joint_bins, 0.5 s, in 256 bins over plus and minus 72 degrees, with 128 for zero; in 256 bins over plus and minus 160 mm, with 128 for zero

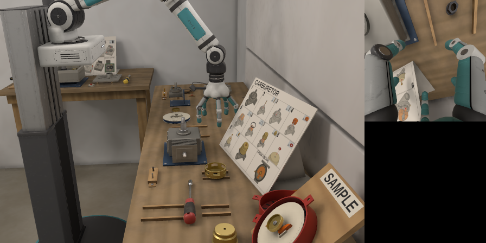R joints 13 60 83 0 36 -31, 646 -132 944, 0 0 -100, 95 31 0, 135, tips 0 -75 147, 72 -24 147, 44 61 147, -45 61 146, -72 -23 147. Torso joints 888. Base. Camera 497 -1566 1446, 1 94 -34, 100 -2 -4

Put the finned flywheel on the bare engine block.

128 128 128 128 128 128 219 128 128 128 128 128 128 128 128 128 129 128 128 128 128 128 128 127 115 128
